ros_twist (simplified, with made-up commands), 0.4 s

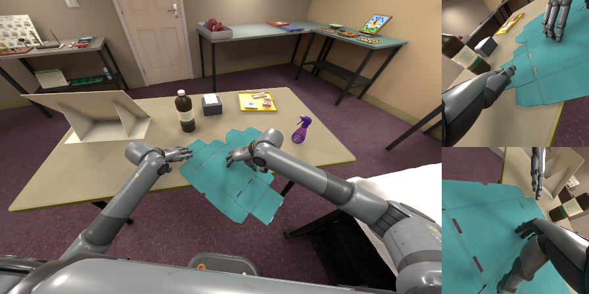R 512 -50 744, 11 -15 -98, 25 96 -12, 96, tips 17 -16 120, 29 109 122, 6 106 124, -18 110 119. L 475 237 747, -6 -1 -100, -95 29 5, 28, tips 59 -103 74, 33 -143 96, 6 -151 103, -22 -144 97. Base. Head 6 49. Camera 126 7 1308, 66 6 -75, 10 -100 0

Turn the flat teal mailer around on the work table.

right_twist: {linear: {x: -0.001, y: 0.000, z: 0.001}, angular: {x: 0.00, y: 0.00, z: 0.00}}
right_gripper: {position: 0.096}
right_thumb: {thumb_x: 0.000, thumb_y: 0.000, thumb_z: 0.000}
right_index: {index_x: 0.000, index_y: 0.000, index_z: 0.000}
right_middle: {middle_x: 0.000, middle_y: 0.006, middle_z: 0.000}
right_ring: {ring_x: 0.000, ring_y: 0.000, ring_z: 0.000}
left_twist: {linear: {x: 0.201, y: -0.106, z: 0.005}, angular: {x: -0.01, y: 0.00, z: -0.07}}
left_gripper: {position: 0.029}
left_thumb: {thumb_x: 0.000, thumb_y: 0.000, thumb_z: 0.000}
left_index: {index_x: 0.000, index_y: 0.000, index_z: 0.000}
left_middle: {middle_x: 0.000, middle_y: -0.003, middle_z: -0.002}
left_ring: {ring_x: 0.000, ring_y: 0.000, ring_z: 0.000}
cmd_vel: {linear: {x: 0.000, y: 0.000}, angular: {z: -0.002}}
head: {pan: 0.00, tilt: 0.00}
